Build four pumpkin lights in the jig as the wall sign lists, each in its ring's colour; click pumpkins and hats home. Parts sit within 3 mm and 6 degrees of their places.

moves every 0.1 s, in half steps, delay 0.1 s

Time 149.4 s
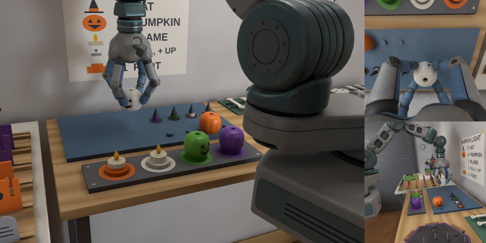C522 R470568452500600500408500539050t500466656i534500656m500535656r465500656e507472402

R549500396e539466415
R548500398
R550500399
R549498403
R546500408
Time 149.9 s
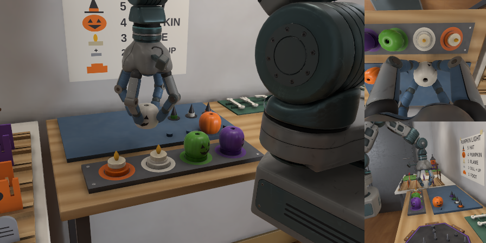C522 R483568425499600500408499539050t500466656i534500656m500535656r465500656e518462380

R537500426
R524500449
R512500474
R505500489
R501504498
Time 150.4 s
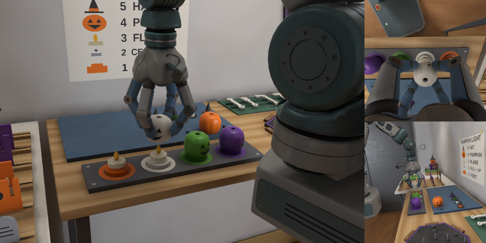C522 R489568411500600500408499539050t500466656i534500656m500535656r465500656e525457368

R500506500
hold
R500502500
hold
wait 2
R502512501
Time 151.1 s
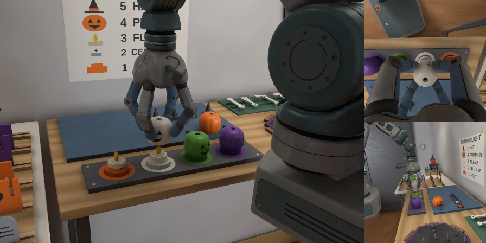C522 R489569410500600500408500539050t500466656i534500656m500535656r465500656e524457368

R500526500
R500536500
R500538500
R502534501
R500530500
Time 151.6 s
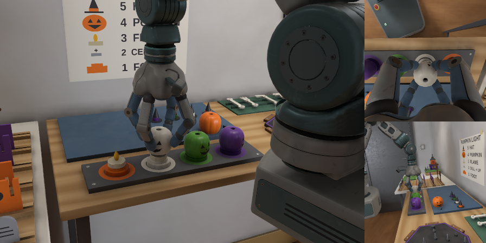C522 R489576410500600500408500539050t500466656i534500656m500535656r465500656e522460372

R500526500
R500524500
R500522500
R500528500e493514507
R500528500
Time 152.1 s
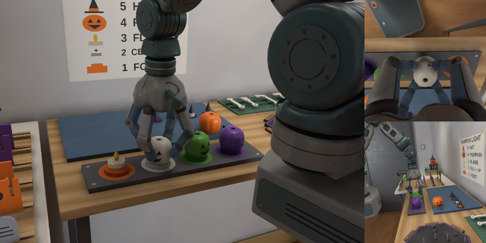C522 R489581411500600500408500539050t500466656i534500656m500535656r466500656e519461375

R500524500
R500510500
R500496500
R500492500
R500492500
